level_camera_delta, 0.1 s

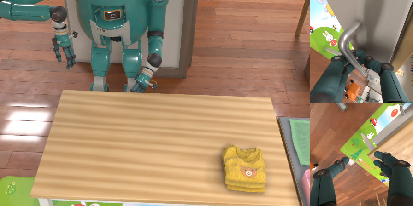R -396 1104 1458, 0 99 -14, 74 -9 -66, 59, tips 0 -39 145, 12 38 146, -12 38 147. L -90 1295 1403, -48 55 -69, -31 -84 -45, 0, tips 0 1 140, 12 -1 143, -12 2 144. Base. Camera 1993, 1 68 73, 100 -2 0

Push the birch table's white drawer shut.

R500500500500500500501t500500500i500500500m500500500 L500499493499500500500t500497498i500506498m500507497 B500500500
